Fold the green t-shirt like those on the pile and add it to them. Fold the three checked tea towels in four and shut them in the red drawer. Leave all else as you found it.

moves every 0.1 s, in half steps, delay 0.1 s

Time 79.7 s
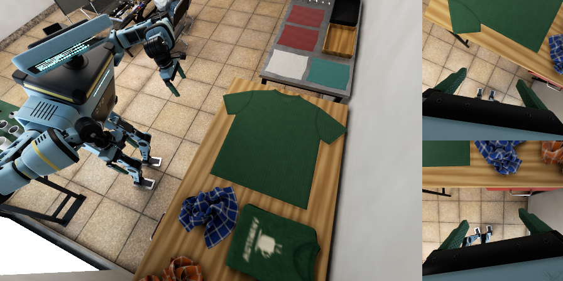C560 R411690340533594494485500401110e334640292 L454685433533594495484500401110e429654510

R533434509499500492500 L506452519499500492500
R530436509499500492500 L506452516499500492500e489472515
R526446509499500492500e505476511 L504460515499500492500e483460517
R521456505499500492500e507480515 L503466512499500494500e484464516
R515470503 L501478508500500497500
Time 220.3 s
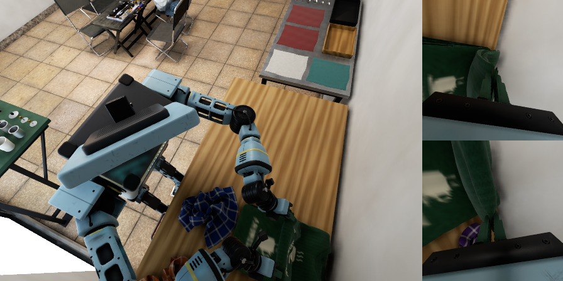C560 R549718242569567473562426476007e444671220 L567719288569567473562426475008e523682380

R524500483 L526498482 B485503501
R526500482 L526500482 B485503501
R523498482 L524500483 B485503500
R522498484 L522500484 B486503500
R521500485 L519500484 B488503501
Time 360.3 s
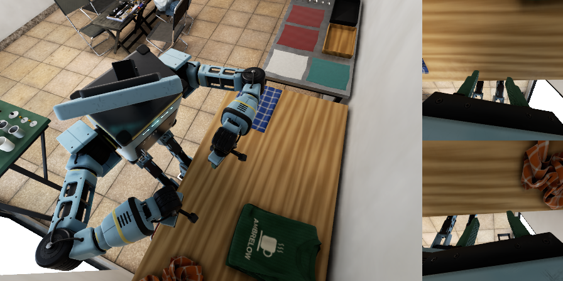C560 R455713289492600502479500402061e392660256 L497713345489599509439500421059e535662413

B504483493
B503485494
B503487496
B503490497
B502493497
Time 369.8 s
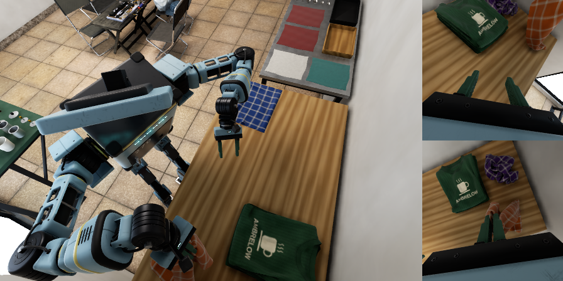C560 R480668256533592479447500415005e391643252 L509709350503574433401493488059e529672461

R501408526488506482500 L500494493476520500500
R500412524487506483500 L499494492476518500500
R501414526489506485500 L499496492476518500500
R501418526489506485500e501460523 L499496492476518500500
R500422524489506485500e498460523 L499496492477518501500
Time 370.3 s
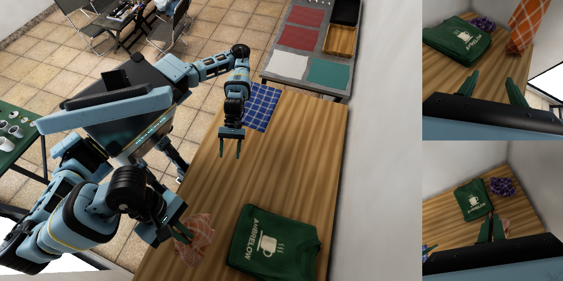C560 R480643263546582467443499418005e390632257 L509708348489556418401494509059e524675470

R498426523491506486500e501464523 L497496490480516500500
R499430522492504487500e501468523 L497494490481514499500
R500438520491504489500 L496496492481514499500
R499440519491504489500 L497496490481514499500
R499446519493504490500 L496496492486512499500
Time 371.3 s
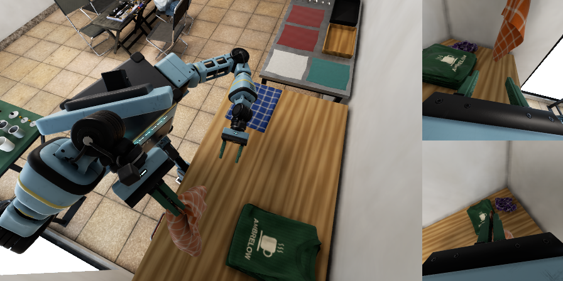C560 R480613273558567453437500422005e391618266 L508706344470531410405500532059e523681470

hold
hold
hold
hold
hold
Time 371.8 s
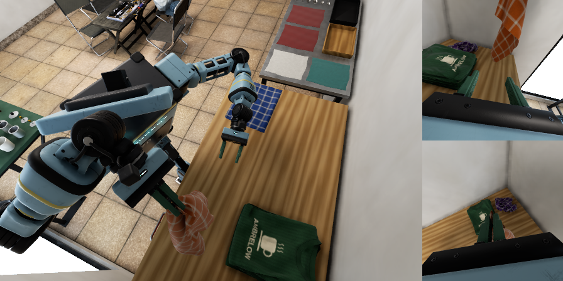C560 R480614273558567453437500422005e391618266 L507706344470531410405500532059e523681470

hold
hold
hold
hold
hold
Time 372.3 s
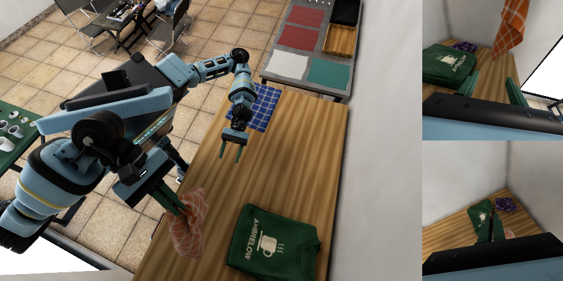C560 R480614273558567453437500422005e391618266 L507706344470531410405500532059e523681470

hold
hold
hold
hold
hold
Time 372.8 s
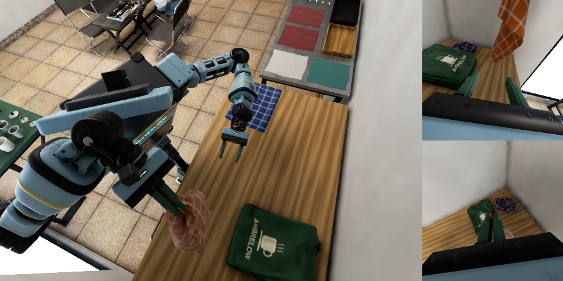C560 R480614273558567453437500422005e391618266 L508706344470531410405500532059e523681470

hold
hold
hold
hold
hold
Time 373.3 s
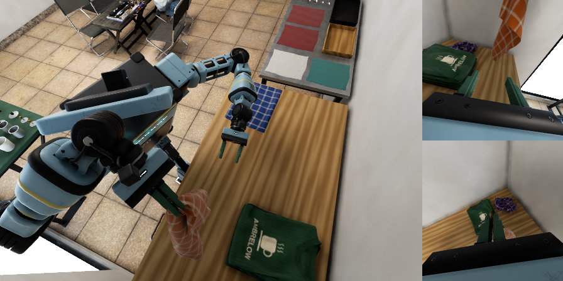C560 R480614273558567453437500422005e391618266 L508706344470531410405500532059e523681470

hold
hold
hold
hold
hold
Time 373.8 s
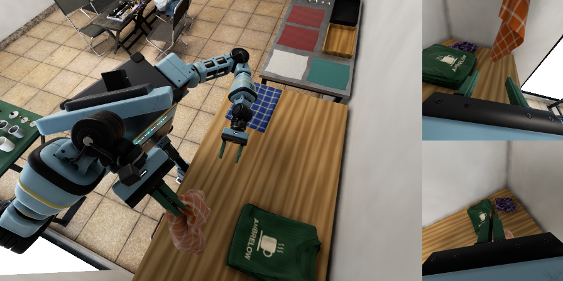C560 R480614273558567453437500422005e391618266 L507706344470531410405500532059e523681470

hold
hold
hold
hold
hold
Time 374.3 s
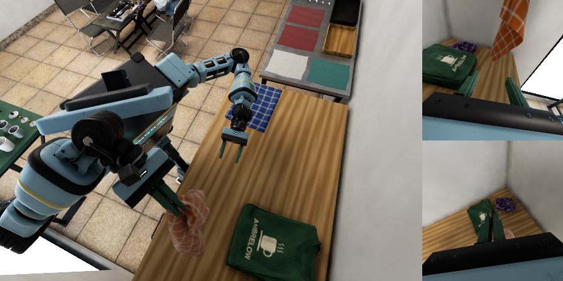C560 R480614273558567453437500422005e391618266 L507706344470531410405500532059e523681470

hold
hold
hold
hold
hold
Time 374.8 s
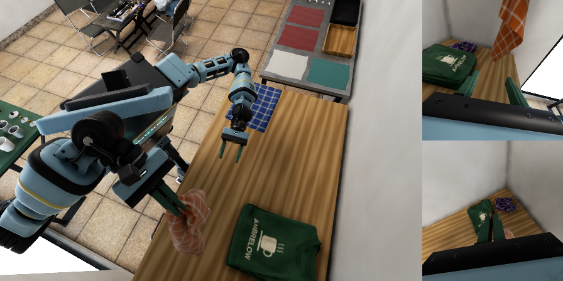C560 R480614273558567453437500422005e391618266 L507706344470531410405500532059e523681470

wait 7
B498502504
B494508513
B489516525
R500496510 B484522536
B481527544
B479529548
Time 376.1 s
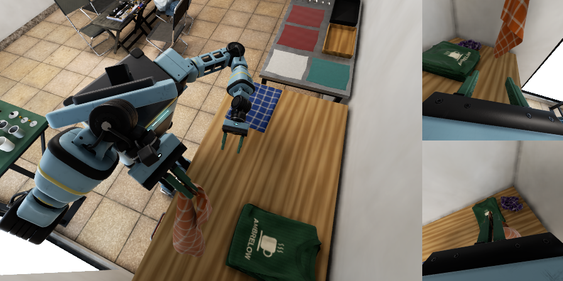C560 R488614285561567458443500418005e400618273 L511706359476531408403500525059e517681486

B478530550
B478528548
B481525542
B485520533
B490514522
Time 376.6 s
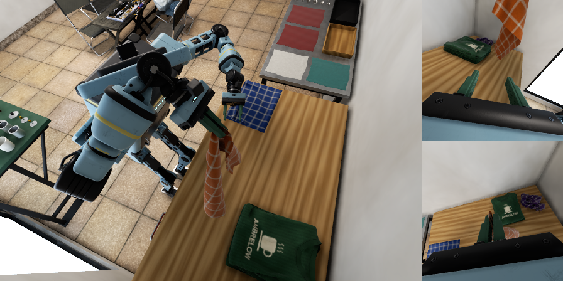C560 R504613323568567469458500409005e420618295 L513706399493531405400500507059e497681525

B496506511
hold
hold
hold
hold
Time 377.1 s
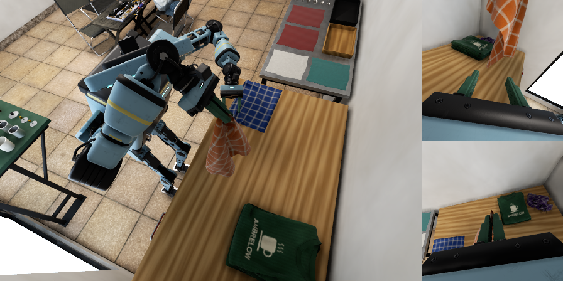C560 R507614331569567472462500407005e425618300 L513706407497531405400500503059e491681533

hold
hold
hold
hold
hold
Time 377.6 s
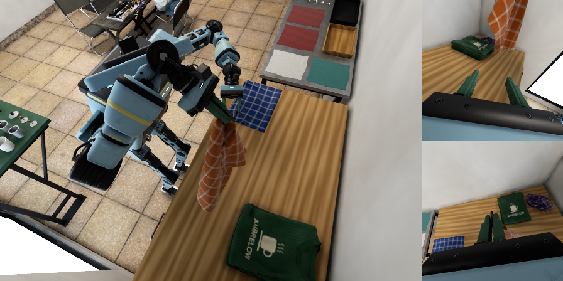C560 R507613331569567472462500407005e425618300 L513706408497531405400500503059e492681533

hold
R500502500491490506500 L501498498
R500506500480480510500 L502494497497502500500
R500506500477476511500 L502492497
R499506502477478511500 L502492497497502500500
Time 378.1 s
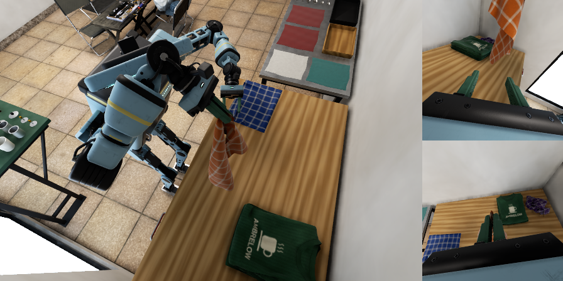C560 R507614331568568472470492405005e425618300 L513705407497530405400500504059e492682533

R499506502477478511500 L502488494496502499500
R500506503479476512500 L502490494496502499500
R500506500479476512500 L504490495497502500500
R500506500477476511500 L504488495496502502500
R499506502477476511500 L504488495494502501500
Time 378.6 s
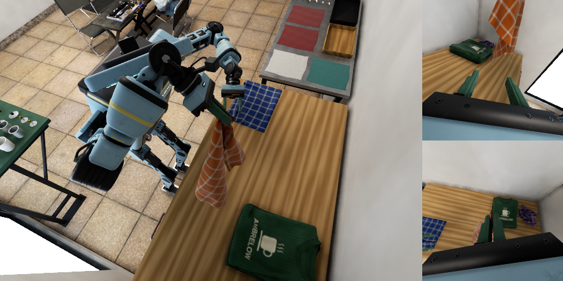C560 R507616332567569473493470405005e425619299 L514702406495527404400500506059e493683532

R499506502479476512500 L504488495496502499500
R500506500479478512500e498496503 L504488495496504499500
R500506500479476512500 L505488494494504501500
R500504503479476512500 L505488494494502501500
R499504502477476511500 L502486494496502499500
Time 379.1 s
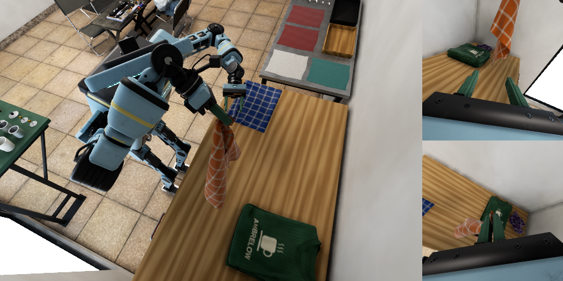C560 R507618332566571474519451415005e425619299 L515699405492523403400500508059e494685530

R499506502477476511500 L502486494497502500500
R500506500480476510500 L505488494496502502500
R500506500480476510500 L505488494494502501500
R500506500479476512500 L504488495496504499500
R499506502479476512500 L502488497496504499500
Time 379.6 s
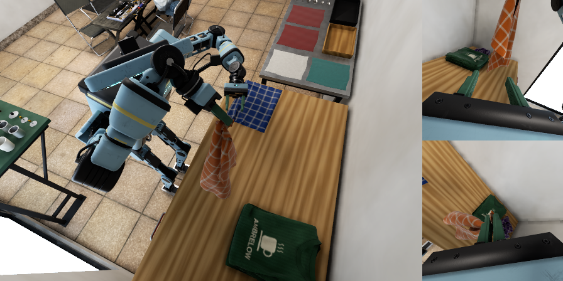C560 R507619332564572474542439433005e426620299 L516696403490518402401500510059e495686529

R500506503480474510500 L504490495
R500506503480474510500 L504492495497502500500
R500506500480476510500e497496500 L502490497496502502500
R499506502480476510500 L502492497
R499504502480476510500 L502494497498500499500
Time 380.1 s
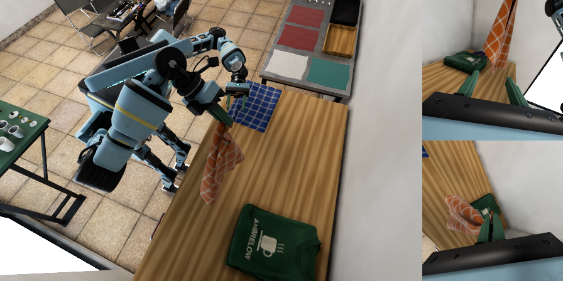C560 R507621332563574475562433459005e426620299 L517693402487515402401500513059e496688527

R500504500488486506500 L500498497498500499500
hold
hold
hold
hold
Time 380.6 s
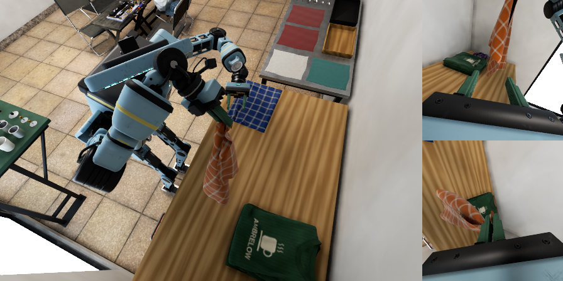C560 R507622333562574475569433472005e426620299 L517692401487514402401500513059e496688527

hold
hold
hold
hold
hold
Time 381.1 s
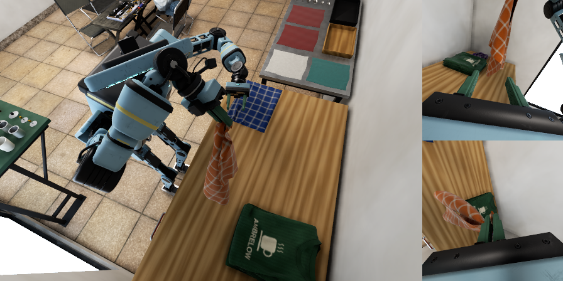C560 R507622333562574475569433472005e426620299 L517692401487514402401500513059e496688527

hold
hold
hold
hold
hold
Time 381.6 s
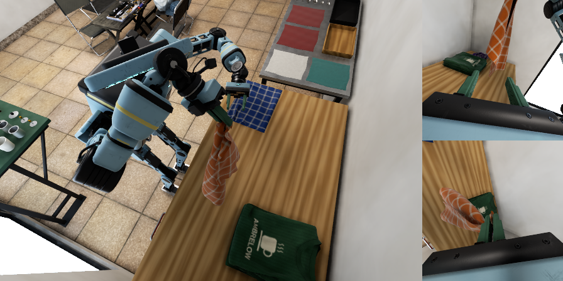C560 R507621333562574475569433472005e426620299 L517692401487514402401500513059e496688527

hold
hold
hold
hold
hold
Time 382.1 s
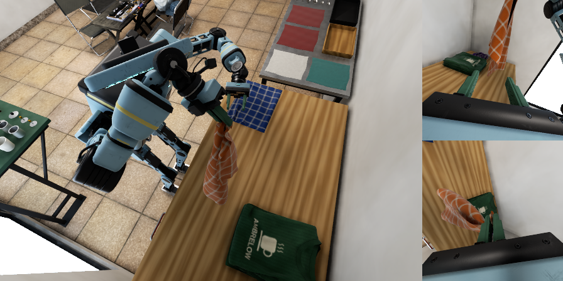C560 R507621333562574475569433472005e426620299 L517692401487514402401500513059e496688527

hold
hold
hold
hold
hold
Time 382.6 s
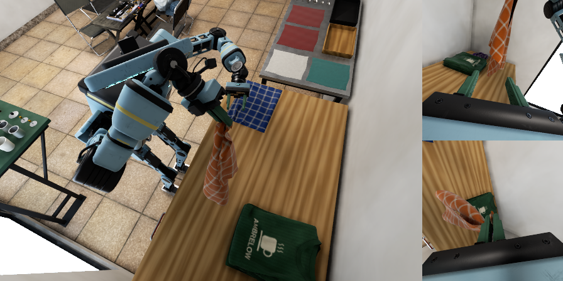C560 R507622333562574475569433472005e426620299 L517692401487514402401500513059e496688527

hold
hold
hold
hold
hold
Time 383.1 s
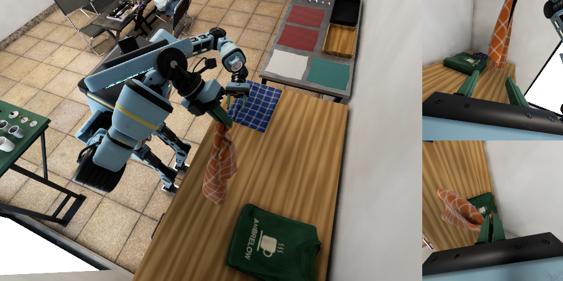C560 R507622333562574475569433472005e426620299 L517692401487514402401500513059e496688527

hold
R500500500494494501500
R500500500477472508500
R500500500458450517500
R500500500450442521500
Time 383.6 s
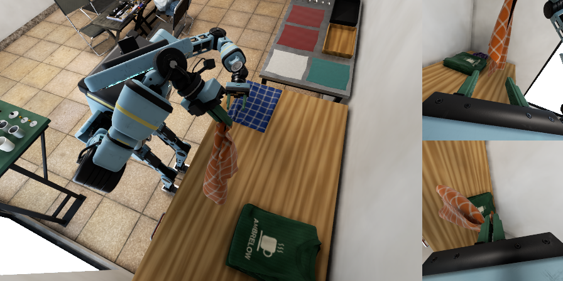C560 R507622333563574475573433484005e426620299 L517692401487514402401500513059e496688527

R500500500450440521500e499496502
R500500500450440521500
R500500500449440520500
R500500500449438520500
R500500500449438520500
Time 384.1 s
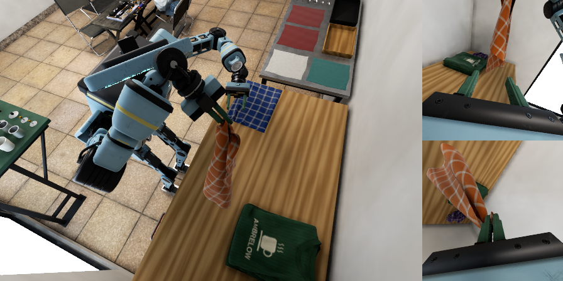C560 R507622333562574475572458555005e427620299 L517692401487514402401500513059e496688527

R500500500450440521500e496496502
R500500500453444520500
R499498502469464512500
hold
hold
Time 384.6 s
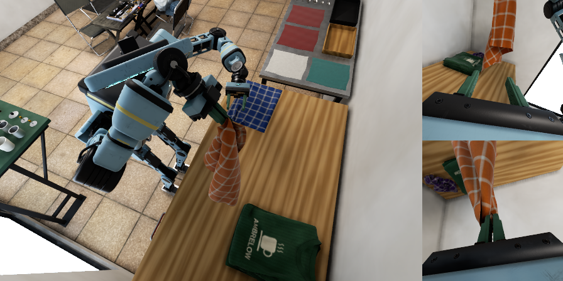C560 R507622333562574475538499593005e427620299 L517692401487514402401500513059e496688527

hold
hold
hold
hold
hold
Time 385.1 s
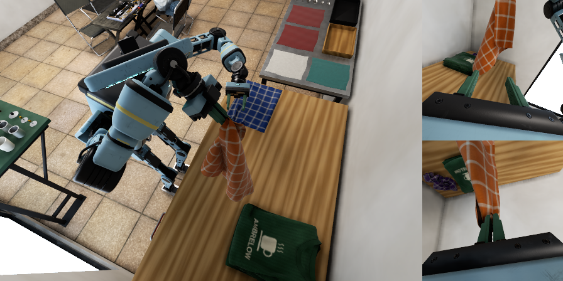C560 R507622333562574475537500593005e427620299 L517692401487514402401500513059e496688527

hold
hold
hold
hold
hold
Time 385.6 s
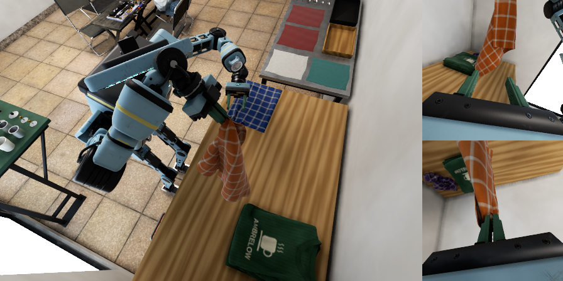C560 R507622333562574475537500593005e427620299 L517692401487514402401500513059e496688527

hold
hold
hold
hold
hold
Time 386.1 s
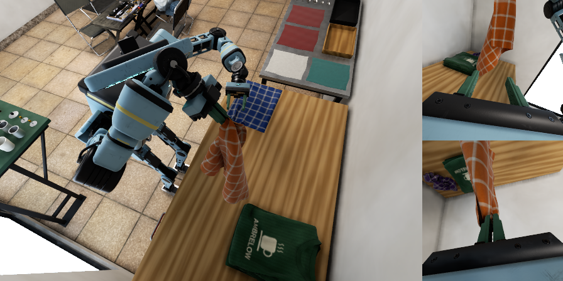C560 R507622333562574475537500593005e427620299 L517692401487514402401500513059e496688527

hold
hold
hold
hold
hold
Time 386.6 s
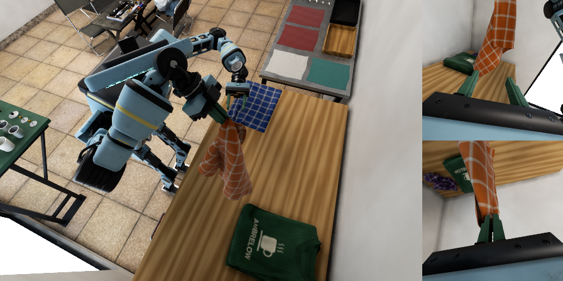C560 R507622333562574475537500593005e427620299 L517692401487514402401500513059e496688527

hold
hold
hold
hold
hold
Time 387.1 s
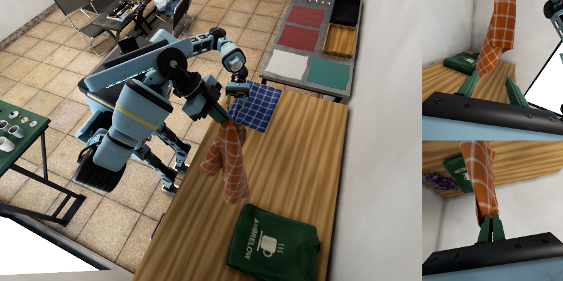C560 R507622333562574475537500593005e427620299 L517692401487514402401500513059e496688527

hold
hold
hold
hold
hold
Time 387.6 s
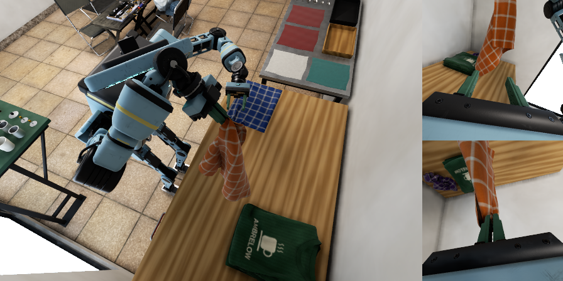C560 R507622333562574475537500593005e427620299 L517692401487514402401500513059e496688527

hold
hold
hold
hold
hold
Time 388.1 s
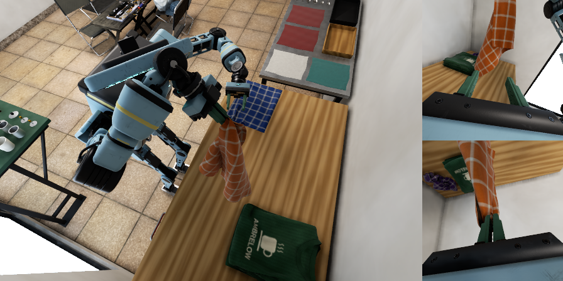C560 R507622333562574475537500593005e427620299 L517692401487514402401500513059e496688527

hold
hold
hold
hold
hold
